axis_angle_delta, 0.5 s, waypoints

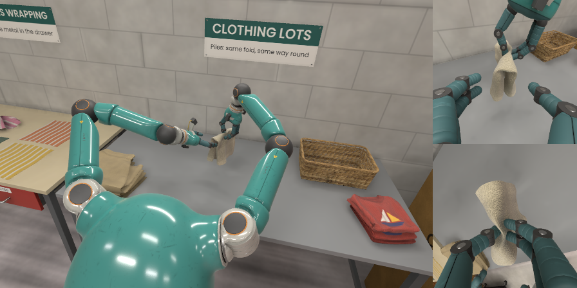R 638 -90 253, 13 24 -96, -48 -83 -27, 3, tips 0 -13 146, 12 6 146, -12 7 146. L 541 -20 264, 77 -44 -47, -50 -87 0, 76, tips 0 47 145, 12 -46 147, -12 -46 147. Base. Camera -377 -259 828, 84 18 -52, 23 -97 4

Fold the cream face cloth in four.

right position: 0.0 0.0 0.0; rotation: 0.26 0.27 -0.93 0.1; gripper: 0.0; thumb: 0.0 2.7 -1.5; index: 0.0 -1.8 -1.0; middle: 0.0 -1.9 -0.9
left position: 3.4 -2.3 -2.7; gripper: 7.6; thumb: 0.0 0.0 0.0; index: 0.0 0.0 0.0; middle: 0.0 0.0 0.0
base: 0.0 0.0 0.0
